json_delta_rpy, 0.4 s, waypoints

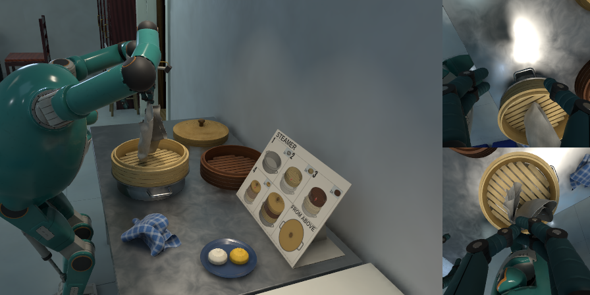R 369 -144 354, 0 1 -100, -47 -88 -1, 0, tips 0 -2 144, 12 7 148, -12 5 141. L 358 92 252, 0 0 -100, 94 -34 0, 79, tips 0 49 145, 12 -48 146, -12 -47 147. Base. Camera 135 -1424 764, 35 84 -42, 93 -36 6

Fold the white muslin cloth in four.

{"right": {"position": {"x": -7.9, "y": 7.3, "z": 22.0}, "rotation": {"roll": 0.0, "pitch": 0.0, "yaw": 2.5}, "thumb": {"thumb_x": 0.0, "thumb_y": 23.5, "thumb_z": -15.9}, "index": {"index_x": 0.0, "index_y": -26.1, "index_z": -13.1}, "middle": {"middle_x": 0.0, "middle_y": -5.7, "middle_z": -3.0}}, "left": {"position": {"x": 0.3, "y": 0.2, "z": 0.1}, "rotation": {"roll": 0.2, "pitch": -0.2, "yaw": -0.1}, "thumb": {"thumb_x": 0.0, "thumb_y": 0.4, "thumb_z": 0.1}, "index": {"index_x": 0.0, "index_y": -0.1, "index_z": -0.1}, "middle": {"middle_x": 0.0, "middle_y": -0.4, "middle_z": 0.0}}, "base": {"forward": 0.1, "left": -0.1, "turn_left": 0.0}}
